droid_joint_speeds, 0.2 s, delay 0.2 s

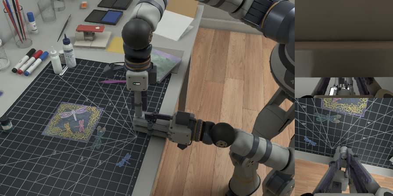R joints 148 28 53 75 -58 -78 -106, 525 -203 73, 1 0 -100, -63 -78 -1, 15. L joints 53 -4 133 87 -160 -18 -3, 521 -198 26, 63 -78 0, 78 63 0, 29. Torso joints 346. Camera 856 292 648, -44 -60 -67, -81 59 0

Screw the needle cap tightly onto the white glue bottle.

[0.11, -0.08, -0.25, 0.02, 0.19, 0.14, 1.27, 1.00, 0.00, 0.00, 0.00, 0.00, 0.00, 0.00, 0.00, 0.81, 0.000]
